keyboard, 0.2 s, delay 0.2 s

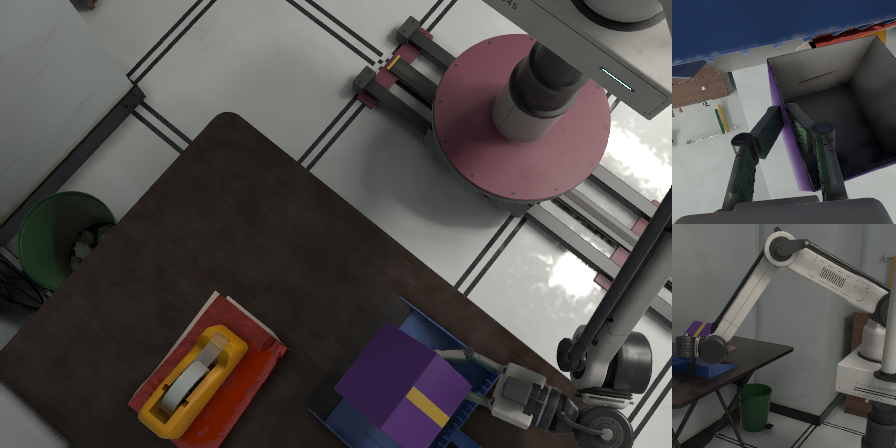R 149 1009 -2, -88 26 39, -42 -7 -90, 3. Camera 1877, -1 98 21, 100 1 0

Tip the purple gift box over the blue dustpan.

> x3
